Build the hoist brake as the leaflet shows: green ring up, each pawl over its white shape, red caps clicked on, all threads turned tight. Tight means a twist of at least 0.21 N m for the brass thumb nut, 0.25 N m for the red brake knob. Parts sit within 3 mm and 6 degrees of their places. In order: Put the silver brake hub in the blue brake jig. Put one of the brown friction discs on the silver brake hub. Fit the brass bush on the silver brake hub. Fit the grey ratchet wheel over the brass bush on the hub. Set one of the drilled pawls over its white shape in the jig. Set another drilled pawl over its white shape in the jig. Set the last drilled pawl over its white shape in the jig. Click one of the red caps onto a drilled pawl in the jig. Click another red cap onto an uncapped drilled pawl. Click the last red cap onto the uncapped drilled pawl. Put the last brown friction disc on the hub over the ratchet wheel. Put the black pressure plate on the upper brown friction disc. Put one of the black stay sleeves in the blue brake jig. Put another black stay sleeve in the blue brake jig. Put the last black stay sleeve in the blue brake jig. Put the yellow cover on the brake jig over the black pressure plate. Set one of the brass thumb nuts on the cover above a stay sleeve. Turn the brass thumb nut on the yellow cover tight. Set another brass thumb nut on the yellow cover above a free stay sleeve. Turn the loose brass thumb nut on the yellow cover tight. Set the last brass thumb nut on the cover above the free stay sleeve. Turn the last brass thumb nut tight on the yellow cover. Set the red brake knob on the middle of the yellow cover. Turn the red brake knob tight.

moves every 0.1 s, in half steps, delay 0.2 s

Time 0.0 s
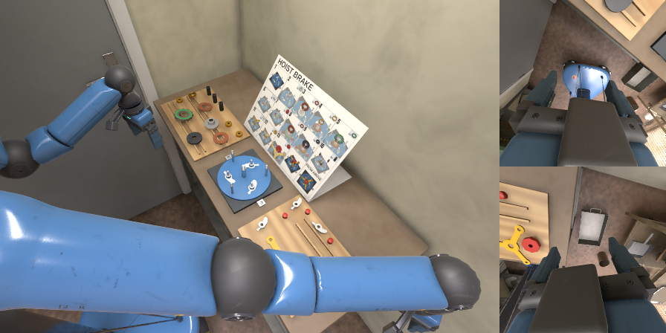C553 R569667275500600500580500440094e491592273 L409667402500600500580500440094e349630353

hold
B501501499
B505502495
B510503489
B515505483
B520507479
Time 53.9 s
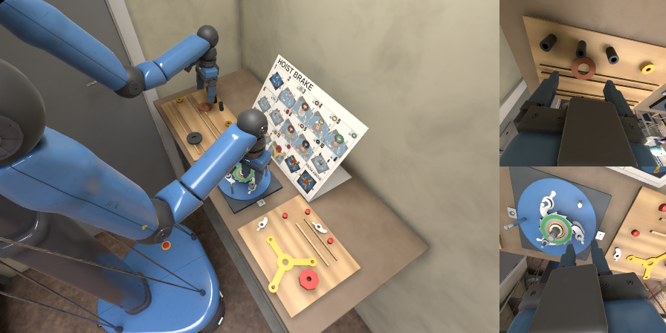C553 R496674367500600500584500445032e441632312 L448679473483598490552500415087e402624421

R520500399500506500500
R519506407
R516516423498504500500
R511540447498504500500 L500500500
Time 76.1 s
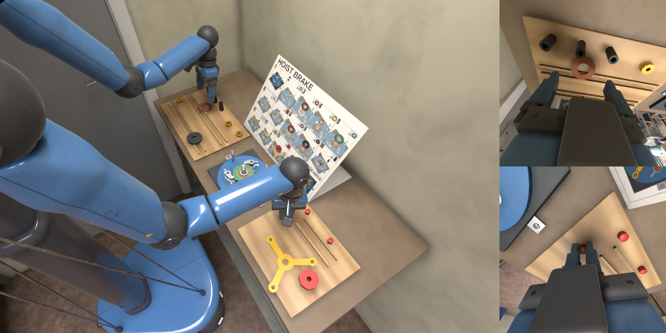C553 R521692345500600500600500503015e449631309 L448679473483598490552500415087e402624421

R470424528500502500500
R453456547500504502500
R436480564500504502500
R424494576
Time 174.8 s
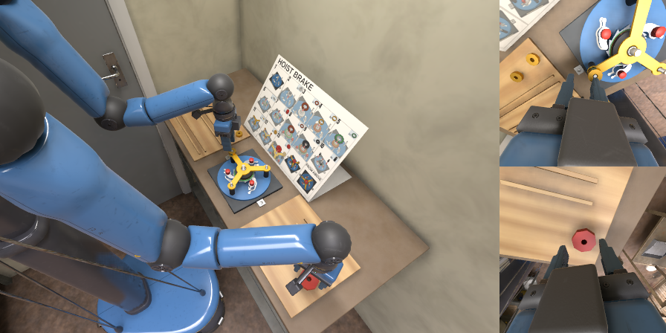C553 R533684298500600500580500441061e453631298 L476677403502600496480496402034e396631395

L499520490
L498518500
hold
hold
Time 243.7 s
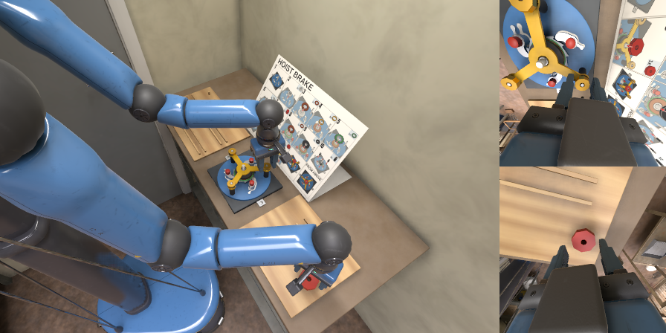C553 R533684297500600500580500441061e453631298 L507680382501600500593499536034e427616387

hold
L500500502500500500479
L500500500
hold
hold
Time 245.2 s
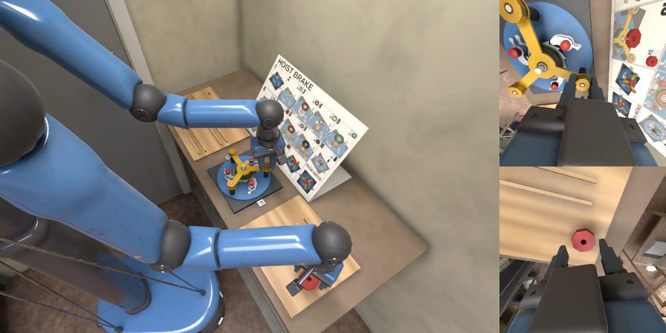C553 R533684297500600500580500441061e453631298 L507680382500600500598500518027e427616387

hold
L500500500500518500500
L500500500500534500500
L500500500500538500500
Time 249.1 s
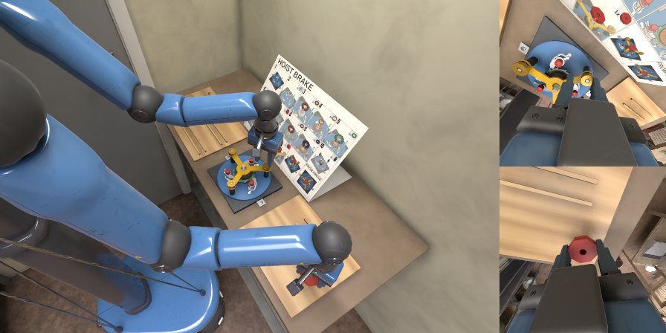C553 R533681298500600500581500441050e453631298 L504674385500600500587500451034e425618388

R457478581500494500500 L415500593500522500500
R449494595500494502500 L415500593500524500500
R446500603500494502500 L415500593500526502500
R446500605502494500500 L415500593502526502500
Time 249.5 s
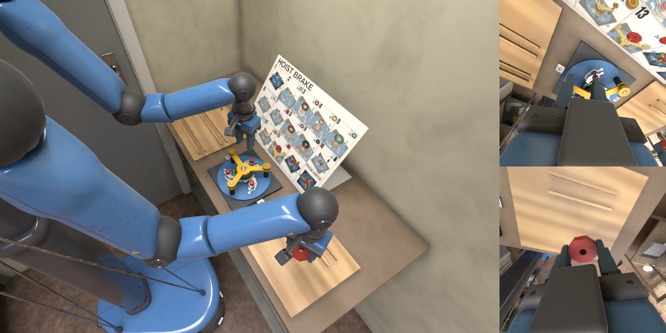C553 R525672312500600500583500444050e449632301 L487674404501600499579499438034e410626395

R444502605502494500500 L417500593502526500500
R444500607502494500500 L417502591500526500500
R444500607500494502500 L419502589500524502500
R444500607500494502500 L423500585502520502500
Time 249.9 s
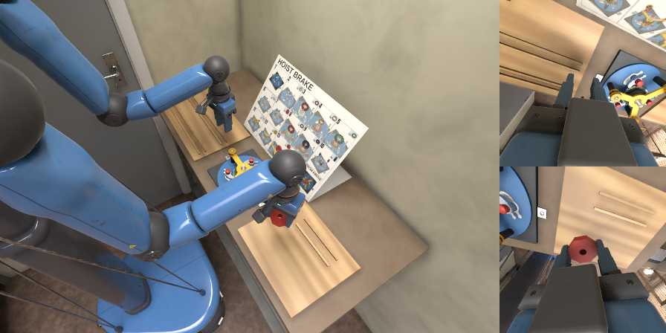C553 R513672335500600500586500448050e442633304 L468673424501600499565499424034e396631398

R444500607502494500500 L436500572502514502500
R444500605502494500500 L451500555502510502500
R448500601502494502500 L470500536502506500500
R451500595502496502500 L485500519500504500500
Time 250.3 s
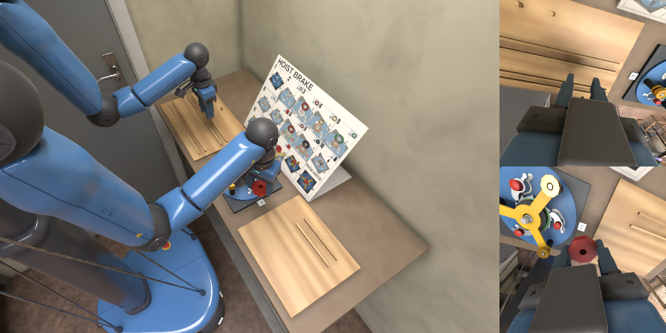C553 R500672359500600499588499452050e441633308 L453674441500600499554499416034e387633400

R460502578502496500500 L494500508
R471502560
R482504539
R489506521 L500500498
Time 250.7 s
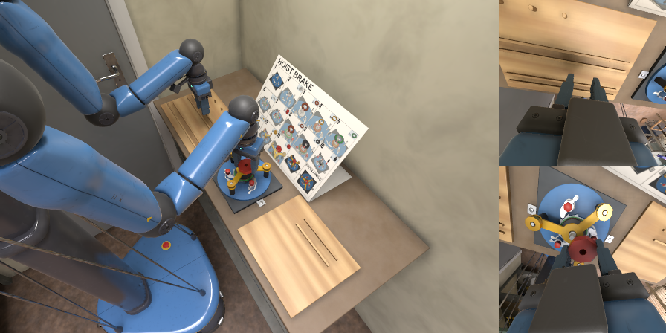C553 R490672378500600500590500455050e442632316 L450674445500600499552499414034e386633400

hold
hold
R500500500
hold
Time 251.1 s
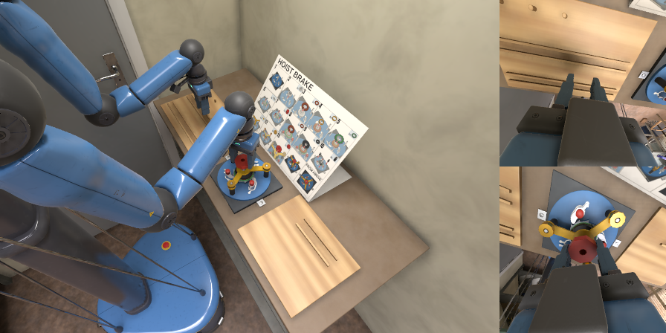C553 R488673382500600500589500455050e442631318 L450674445500600499552499414034e386633400

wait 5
L500498498
hold
hold
hold
R502504498
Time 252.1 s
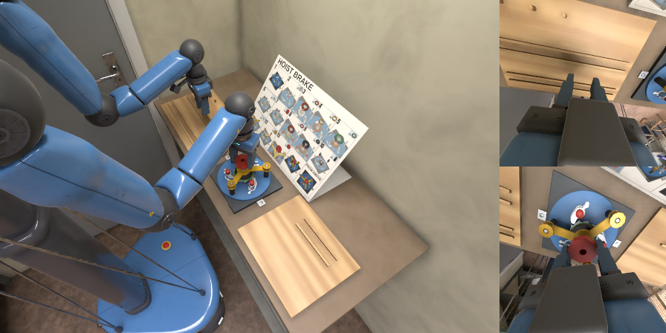C553 R488673382500600500589500455050e442631318 L450674445500600499552499415034e386633400

R502510498
R500514500
R500514500
R500514500
R500512500500506500500
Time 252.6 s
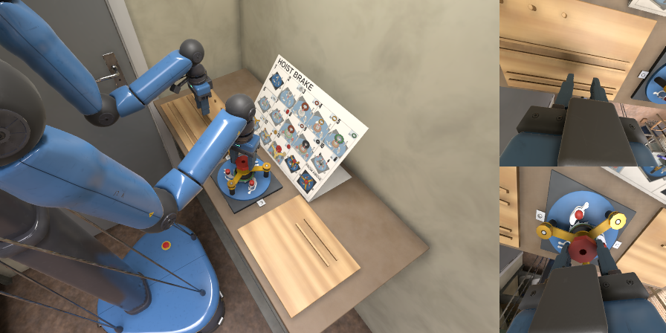C553 R488675382500600500589500455050e442631318 L450674445500600499552499414034e386633400

R500506500500546500500
R500502500500588500500
R500502500500606500500
R500502500500602500500
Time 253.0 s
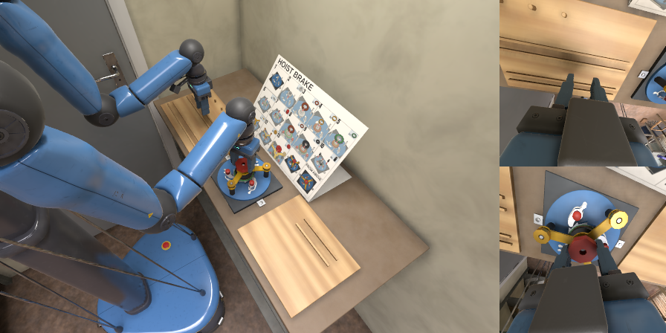C553 R488677382500600500582500443050e442631317 L449674445500600499552499414034e386633400

R500502500500562500500
R500502500500522500500
hold
hold
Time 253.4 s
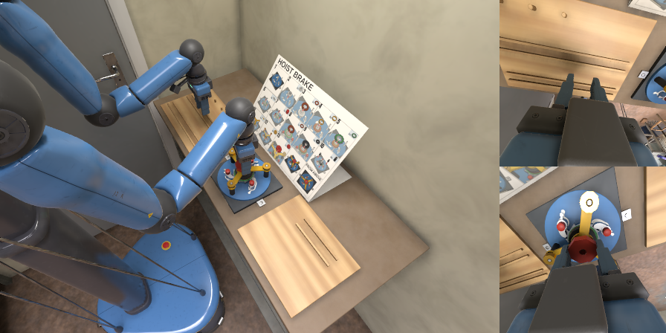C553 R488677382500600500530500404050e442631317 L450674445500600499552499414034e386633400

R500500500
hold
hold
hold
R500500500500500500511
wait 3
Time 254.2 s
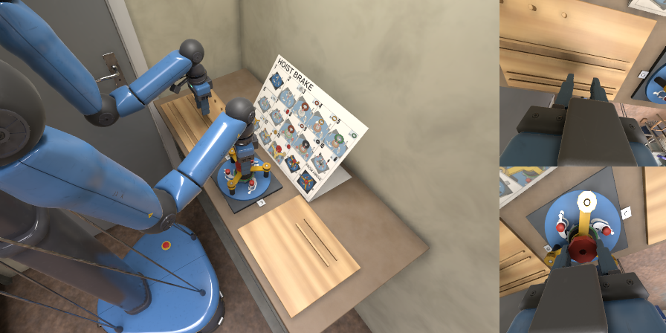C553 R488677382500600500527500404050e442631317 L450674445500600499552499414034e386633400

hold
hold
R500482500
R496468496
R479478483498500498500
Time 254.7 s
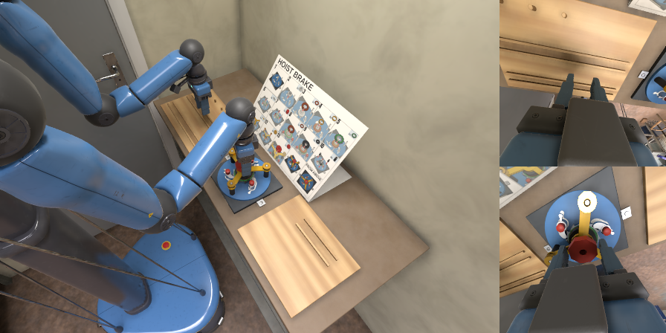C553 R488677382500600500527500404061e442631317 L450674445500600499552499414034e386633400

R470498472494500496500
R522508491494500500500
R577512510498500506500
R582512489502500508500
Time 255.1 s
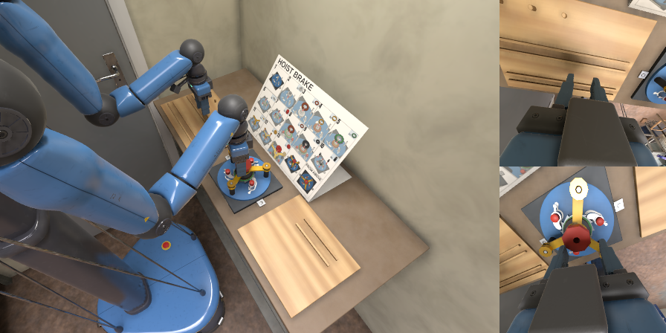C553 R485674378502600498528497404061e439632315 L450674445500600499552499414034e386633400

R553512455504500506500
R503512440506502500500
R457512442506502494500
R424510466502500492500
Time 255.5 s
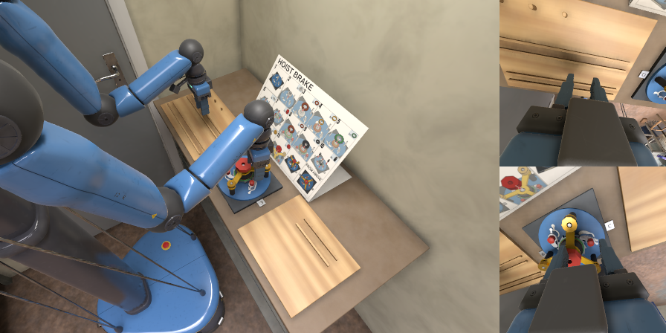C553 R498674374497600501528502404061e446630318 L449674445500600499552499415034e386633400

R414510499495500490500
R442508535490500495500
R485508559486498501500
R545508557488498507500
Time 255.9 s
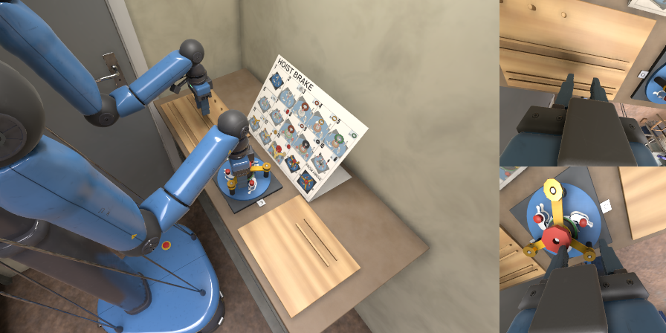C553 R484675370503600503527502404061e435634307 L449673444500600500552500414034e386633400

R590510535492500508500
R590512489498502508500
R555514451506500506500
R502514438508502500500
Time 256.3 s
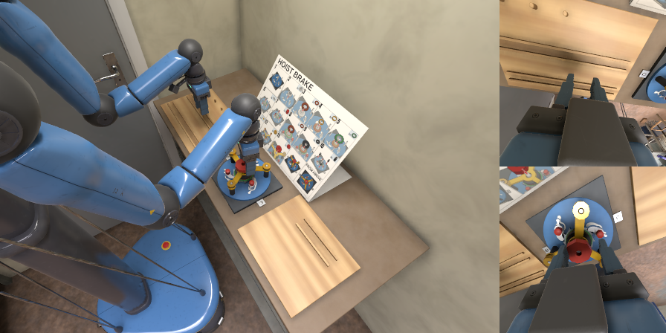C553 R494674379498600498528498404060e444630319 L449674445500600499552499415034e386633400

R455512443506502494500
R422510468499500490500
R416510501493500490500
R444508535490500495500
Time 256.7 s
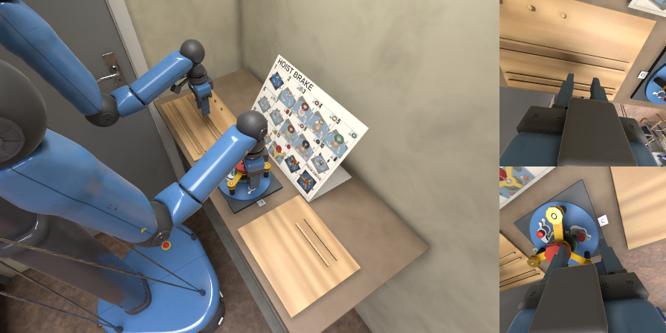C553 R492675368499600505527505404061e440633311 L450674444500600499552500414034e386633400

R483508557486498501500
R543508556488498507500
R588510535493500510500
R588512491498500508500
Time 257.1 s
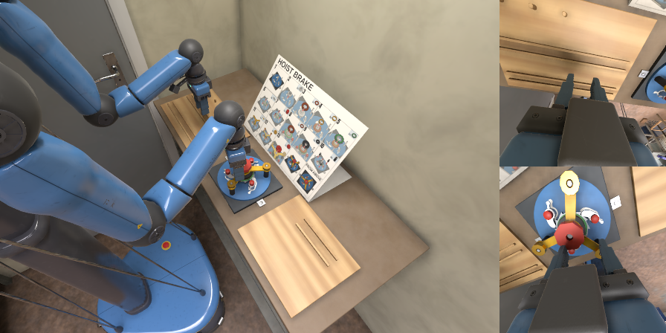C553 R484675377502600499528499404061e437633311 L449673444500600500552499415034e386633400

R553514453506500504500
R500514438508502500500
R455512443506502494500
R424510468499500490500
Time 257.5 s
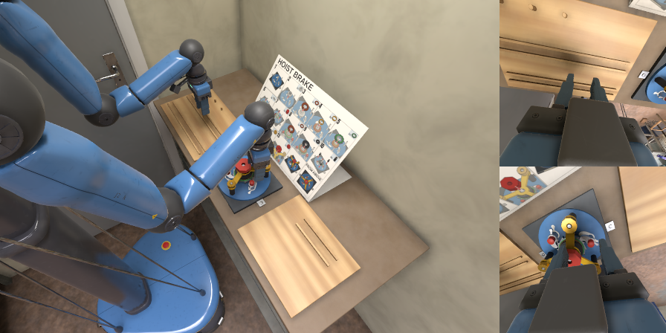C553 R498675374496600502528503404061e446630317 L450674445500600499552499414034e386633400

R416510501493500490500
R444508535488500495500
R483508557486498501500
R543510556488498507500
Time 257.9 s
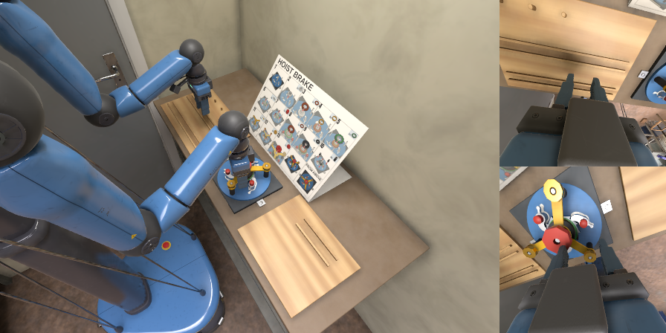C553 R484675370503600504527503404061e435634307 L449673444500600499552499415034e386633400

R588510533492500508500
R585512487498500508500
R553514453506500506500
R502514438506502500500
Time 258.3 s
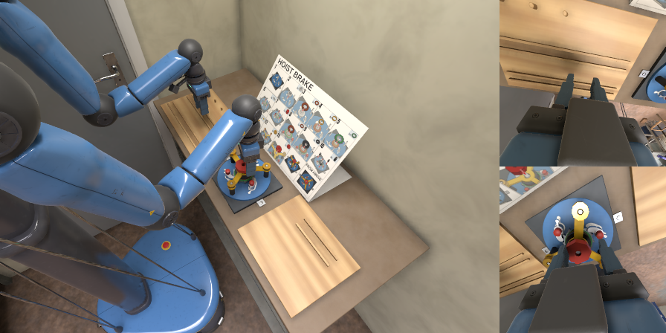C553 R494675379498600498528499404060e444630319 L449673445500600499552499415034e386633400

R457512442504502494500
R424512468499500490500
R416510495495500490500
R442510501
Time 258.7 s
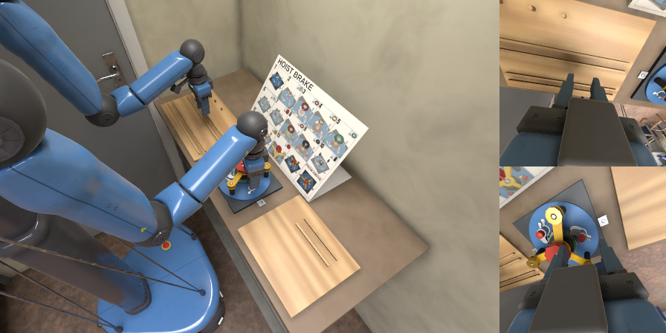C553 R493676368499600505527505404061e440633311 L450674445500600499552500414034e386633400

hold
hold
hold
R492508529490498501500
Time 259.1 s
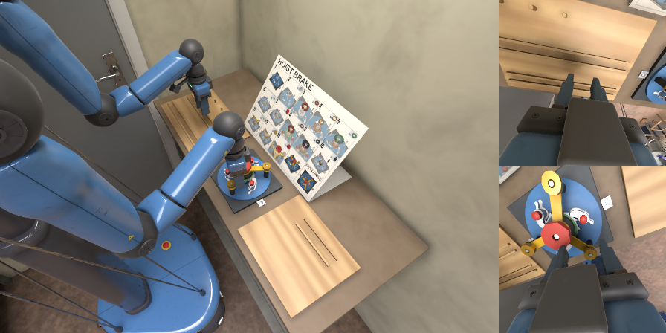C553 R484676369503600504526503404061e434634305 L449674445500600499552499414034e386633400

R499508558486498503500
R547510559488498505500
R590510537492500508500
R588512491499502510500
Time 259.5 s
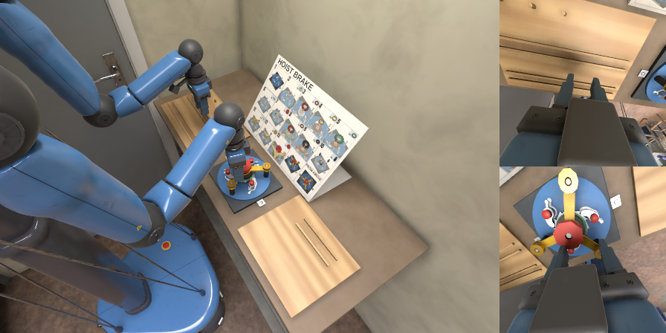C553 R484675377502600500528499404061e437633311 L449673444500600500552500414034e386633400

R557514453506500506500
R504514438508500500500
R457512440504502492500
R422510468499502490500
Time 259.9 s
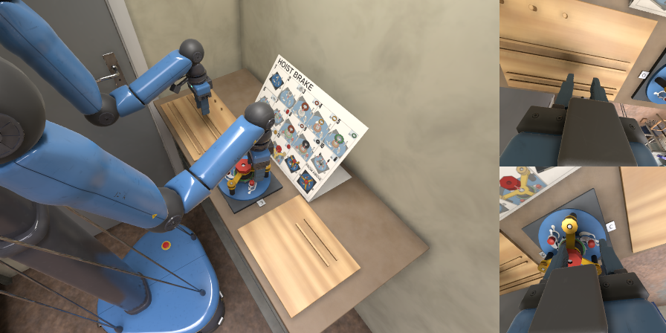C553 R498676374496600502528503404061e446630317 L450674445500600499552499415034e386633400

R414510501493500490500
R444508535488500495500
R485508557486498501500
R543508556488498505500
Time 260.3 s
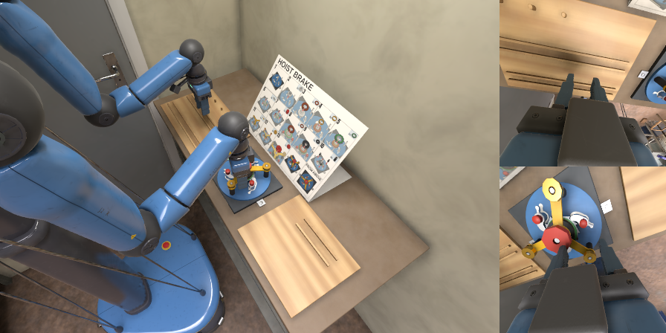C553 R484676370503600503527503404060e435634306 L449673445500600499552499414034e386633400

R584508539492500508500
R567502514498500506500
R520494499502500502500
R478492503504500498500
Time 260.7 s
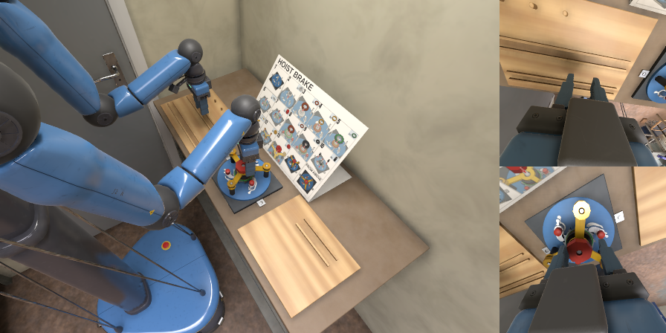C553 R493676380499600498528498404060e444630319 L449673445500600499552499415034e386633400

R455498513504500496500
R465512510
R486524503
R498520500
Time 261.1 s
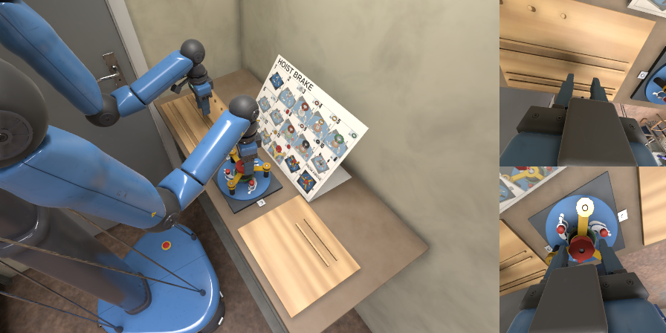C553 R489676381500600500528500404061e443631318 L450673445500600499552500414034e386633400

hold
hold
R500500500
R498500500500500500483
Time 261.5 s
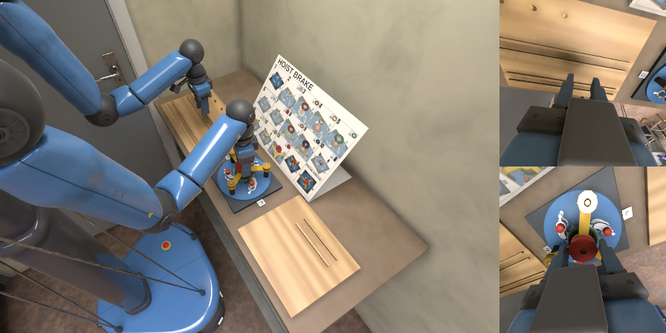C553 R488679382500600500528500404061e442631317 L450674445500600499552499414034e386633400

hold
hold
hold
hold
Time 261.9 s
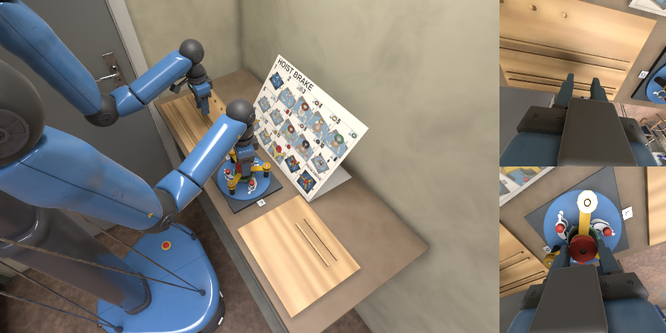C553 R488679382500600500528500404053e442631317 L449673445500600499552499414034e386633400

hold
R500500500500516500500
R500500500500528500500
R502500500500520500500
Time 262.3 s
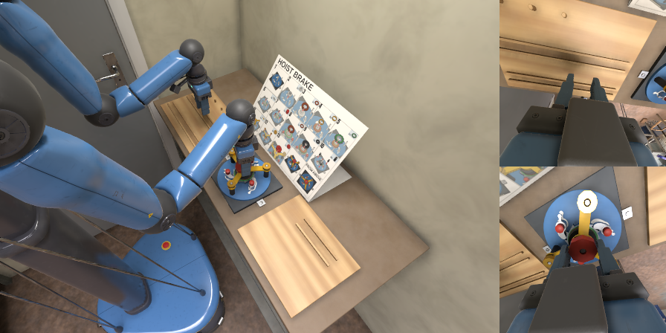C553 R488679382500600500526500403053e442631317 L450674445500600499552499414034e386633400

hold
hold
R500500500500504500510
R500500500500504500504
hold
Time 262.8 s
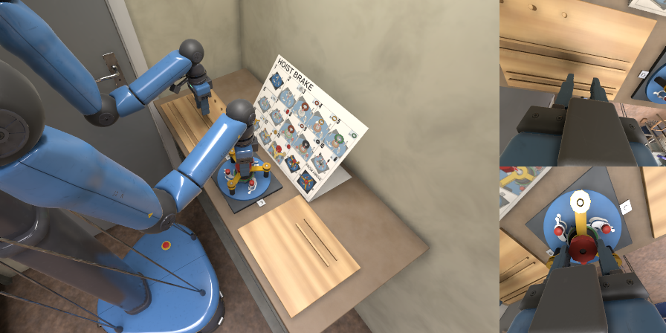C553 R488679382500600500515500401053e442631317 L449674445500600499552499415034e386633400

hold
hold
R500498500
hold
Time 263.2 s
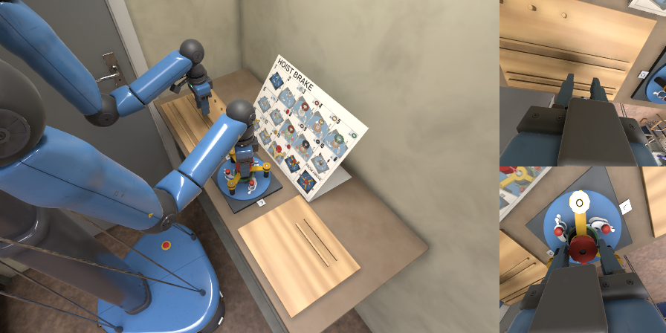C553 R488679382500600500514500401057e442631317 L450674445500600499552499414034e386633400

hold
R500500500
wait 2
R500484500500500500512
R502470496
R511472479500494500500
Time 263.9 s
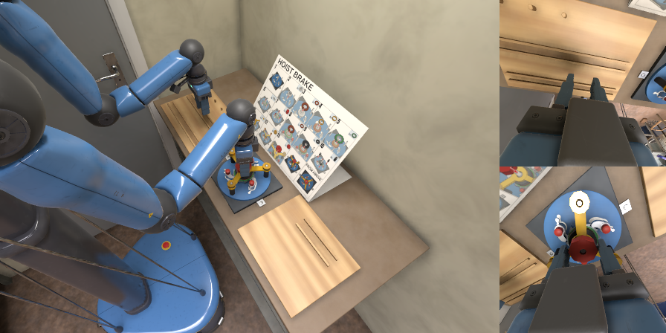C553 R488679382500600500514500401057e442631317 L450674445500600499552499414034e386633400

R522480459500488500500
R534486434500482500500
R545490415500476500500
R549494405500472500500
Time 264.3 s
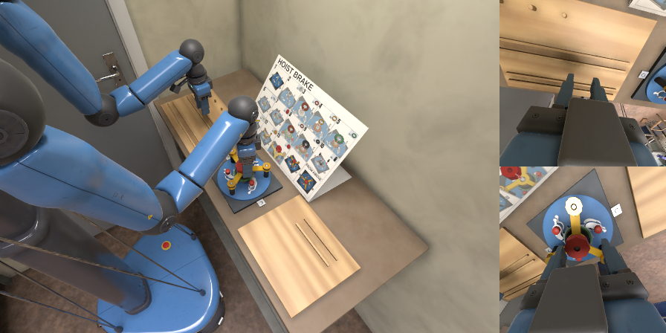C553 R491673377500600500518500402069e442631316 L450674445500600499552499414034e386633400

R549494403500472500500
R547494409498472500500
R545494417498476498500
R536496434498482498500
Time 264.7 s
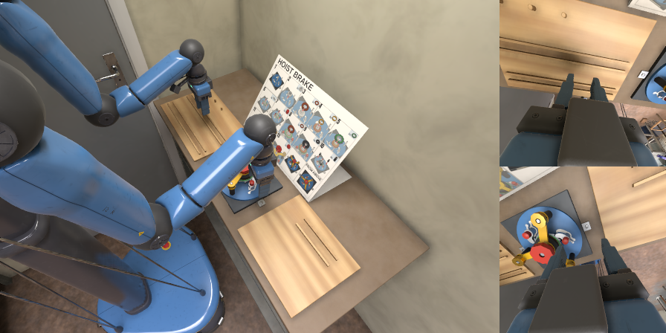C553 R501671357499600501538501407069e441633309 L450674445500600499552499414034e386633400

R525498450498488500500
R516500469498492500500
R509500483
R504500494
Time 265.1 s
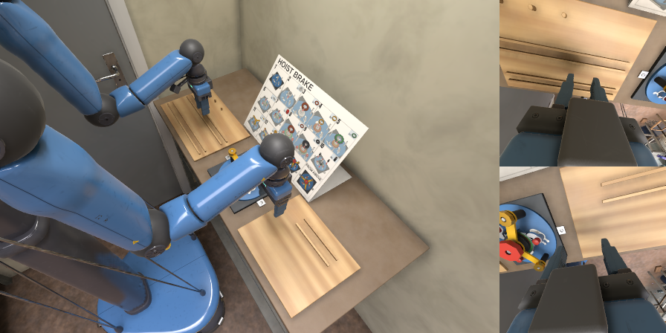C553 R509671342499600500551501414069e442633306 L450674445500600499552499415034e386633400

hold
R500500500
hold
hold
